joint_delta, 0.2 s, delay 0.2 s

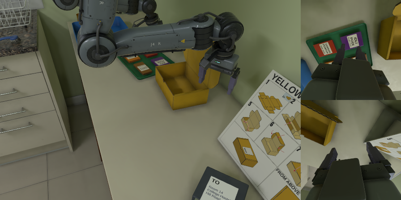R joints -19 -7 3 116 6 -94 -48, 332 -230 989, 6 9 -99, 60 -80 -4, 94. L joints -30 -5 9 111 -11 -66 -14, 302 262 916, 26 -3 -96, -25 -97 -4, 36. Torso joints 671. Base. Camera -82 -796 1461, 23 74 -63, 95 -31 -1

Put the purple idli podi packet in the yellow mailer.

R530496542495472447423500 L564541535445294427382548 B500500500
